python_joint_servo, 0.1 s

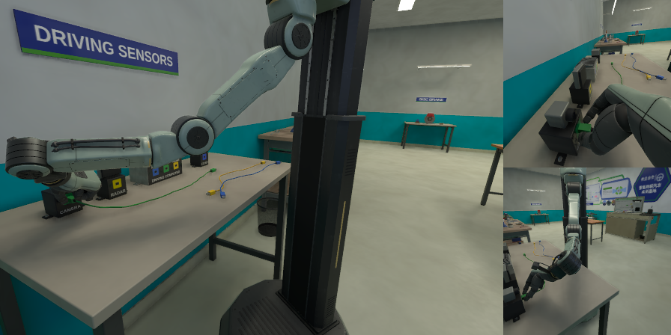R joints 2 42 48 -50 -106 157, 687 -227 62, 29 -57 -76, -89 -45 -1, 9, tips 17 37 148, 21 76 150, 8 54 77, -13 52 68. Torso joints 637. Base. Camera 601 628 351, -52 -81 -26, -85 53 3
arm.servo_j([0.041, 0.742, 0.845, -0.881, -1.858, 2.738])
arm.gripper.move(0.009)
arm.move_thumb(0.017, 0.037, 0.148)
arm.move_index(0.021, 0.076, 0.150)
arm.move_middle(0.008, 0.054, 0.077)
arm.move_ring(-0.013, 0.052, 0.068)
torso.move(0.637)
base.move(0.000, 0.000, 0.000)

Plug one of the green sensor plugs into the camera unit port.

arm.gripper.move(0.024)
arm.move_thumb(0.018, 0.025, 0.149)
arm.move_index(0.019, 0.087, 0.150)
arm.move_middle(0.008, 0.053, 0.086)
arm.move_ring(-0.013, 0.051, 0.074)
